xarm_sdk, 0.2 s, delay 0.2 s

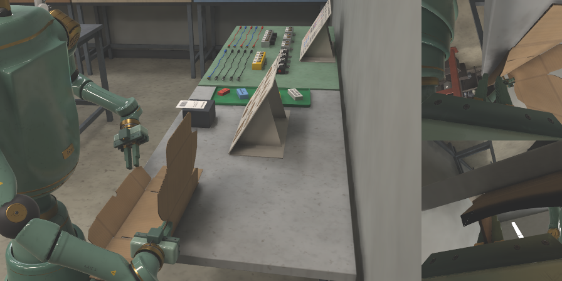R 458 -113 58, 0 100 -9, -100 0 5, 3. L 251 186 59, 28 -78 -56, 90 1 43, 17. Base. Camera 806 -1053 805, -20 87 -45, 98 21 -4
right.set_servo_cartesian([457.7, -113.3, 58.0, 152.5, 84.0, -117.5])
right.set_gripper_position(21)
left.set_servo_cartesian([251.2, 186.2, 58.9, 142.6, 44.9, 62.5])
left.set_gripper_position(133)
base.move(0.0, 0.0, 0.0)

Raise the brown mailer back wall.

right.set_servo_cartesian([456.6, -112.3, 57.6, 150.0, 84.7, -119.7])
right.set_gripper_position(2)
left.set_servo_cartesian([285.4, 161.4, 54.7, 143.3, 44.8, 62.8])
left.set_gripper_position(439)
base.move(-0.2, 0.2, 0.0)
